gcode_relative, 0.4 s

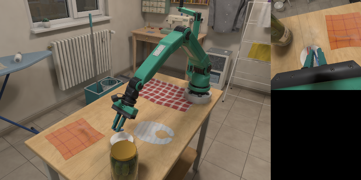R 560 346 93, 46 29 -84, 66 -74 11, 15. Camera 584 1046 673, -14 -87 -48, -99 15 0

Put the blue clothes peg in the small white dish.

G91 G1 X0.2 Y1.0 Z0.1 A0.5 B0.0 C-0.7 S14.1
